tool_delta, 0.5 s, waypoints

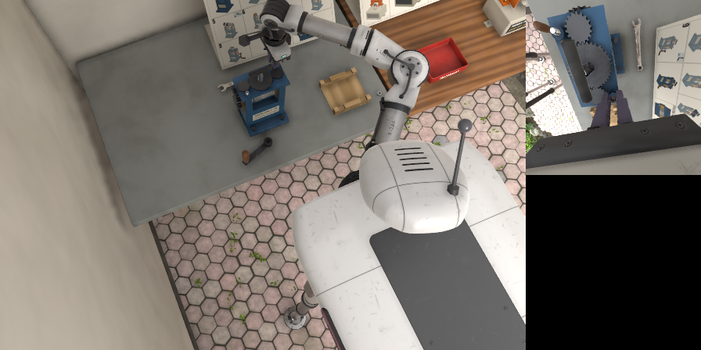R 18 1357 837, -1 100 -1, -44 0 90, 12. Base. Camera 1587, -1 94 34, 100 1 0

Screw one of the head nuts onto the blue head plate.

R501501499499500551515
